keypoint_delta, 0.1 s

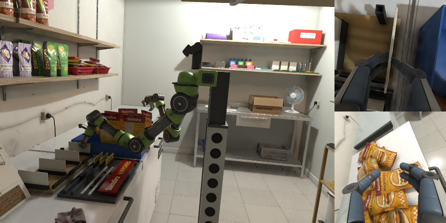R -155 373 2341, -16 63 76, 89 42 -17, 42, tips 0 -30 146, 12 29 147, -12 29 147. L -526 552 1677, -42 91 -6, 7 10 99, 0, tips 0 8 145, 12 -8 146, -12 -8 146. Base. Camera 1477, 1 17 99, 100 -6 0

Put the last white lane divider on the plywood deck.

R500500500496498501504502499t500500500i500500500m500500500 L500502499501500505501500497t500502500i500498500m500498500 B500500500
